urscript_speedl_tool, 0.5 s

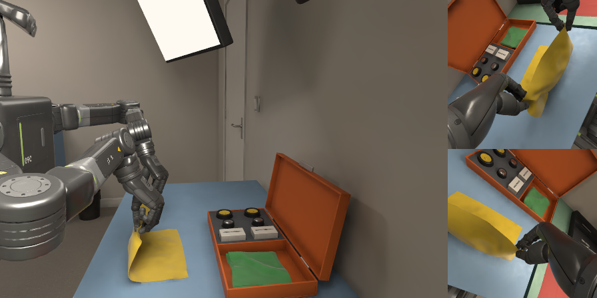R -209 345 717, -27 96 -4, 95 27 13, 0, tips 14 38 126, 24 50 126, 7 49 126, -10 41 63, -21 40 57. L -249 347 946, -27 96 -3, -90 -24 37, 0, tips 14 -37 126, 25 -50 125, 6 -49 127, -10 -41 62, -21 -40 56. Base. Camera 1267, 0 19 98, 100 0 0

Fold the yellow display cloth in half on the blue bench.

speedl(in_tool([0.013, 0.164, 0.065, -0.07, -0.02, -0.09]), a=5) # right
rq_move(255) # right
set_thumb([0.000, 0.000, 0.000]) # right
set_index([0.000, 0.000, 0.000]) # right
set_middle([0.000, 0.000, 0.000]) # right
set_ring([0.000, 0.000, 0.000]) # right
set_little([0.000, 0.000, 0.000]) # right
speedl(in_tool([-0.078, -0.119, 0.078, 0.06, -0.03, 0.17]), a=5) # left
rq_move(255) # left
set_thumb([0.000, 0.000, 0.000]) # left
set_index([0.000, 0.000, 0.000]) # left
set_middle([0.000, 0.000, 0.000]) # left
set_ring([0.000, 0.000, 0.000]) # left
set_little([0.000, 0.000, 0.000]) # left
set_base([0.000, 0.000, 0.000])
